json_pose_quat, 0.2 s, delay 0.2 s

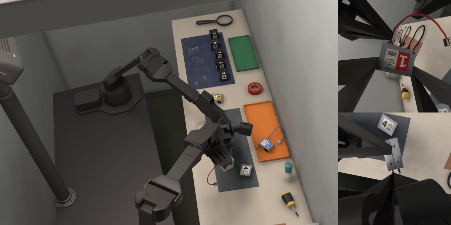R 372 -120 162, 5 7 -100, 32 -95 -5, 1. L 417 -100 136, -7 -99 -9, -6 10 -99, 49. Camera 203 -1044 1449, 3 68 -73, 97 -19 -14
{"right": {"position": [0.372, -0.120, 0.162], "rotation": [0.031, -0.986, -0.161, -0.029], "gripper": 0.001}, "left": {"position": [0.417, -0.100, 0.136], "rotation": [0.047, -0.002, -0.738, 0.673], "gripper": 0.049}}

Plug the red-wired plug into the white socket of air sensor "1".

{"right": {"position": [0.373, -0.120, 0.162], "rotation": [0.034, -0.986, -0.162, -0.031], "gripper": 0.000}, "left": {"position": [0.418, -0.099, 0.136], "gripper": 0.039}}
